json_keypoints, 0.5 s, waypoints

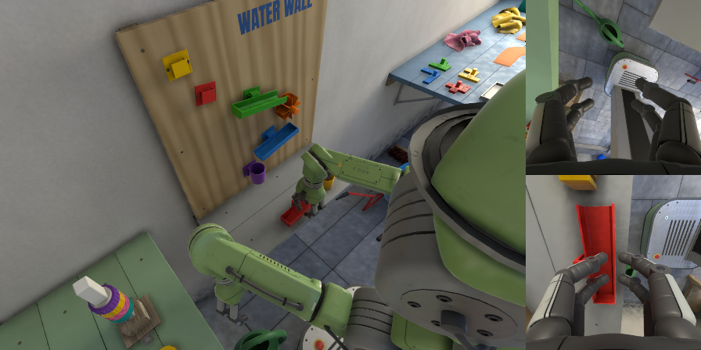R 432 -50 756, 7 0 -100, -100 -4 -7, 14, tips 19 -15 147, 18 15 147, -18 14 146, -18 -15 147. L 308 304 847, -16 -8 -98, 33 -94 2, 60, tips 19 38 146, 18 -38 146, -18 -38 146, -18 38 147. Base. Camera 101 379 1559, 52 -39 -76, -65 -76 -5
{"right": {"points": [424.2, -49.9, 875.9, 448.9, -49.3, 757.2, 415.2, -50.6, 755.0], "thumb": [18.5, -14.8, 146.7], "index": [18.4, 14.9, 147.0], "middle": [-18.4, 14.2, 146.2], "ring": [-18.4, -14.9, 146.9]}, "left": {"points": [327.5, 313.0, 964.7, 321.4, 265.9, 847.6, 294.9, 341.2, 845.8], "thumb": [18.7, 38.2, 146.3], "index": [18.4, -37.7, 146.1], "middle": [-18.4, -38.0, 146.4], "ring": [-18.4, 37.5, 146.7]}, "base": [0.0, 0.0, 0.000]}

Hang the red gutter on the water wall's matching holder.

{"right": {"points": [423.9, -50.1, 861.8, 442.3, -49.6, 742.8, 421.8, -50.3, 741.4], "thumb": [18.5, -8.2, 146.8], "index": [18.4, 7.2, 147.1], "middle": [-18.4, 8.1, 146.8], "ring": [-18.4, -7.7, 146.9]}, "left": {"points": [326.6, 313.6, 964.8, 321.4, 265.8, 847.7, 294.9, 341.6, 845.5], "thumb": [18.7, 37.5, 146.3], "index": [18.4, -38.0, 146.1], "middle": [-18.4, -38.3, 146.4], "ring": [-18.4, 37.3, 146.7]}, "base": [0.3, 0.1, 0.000]}
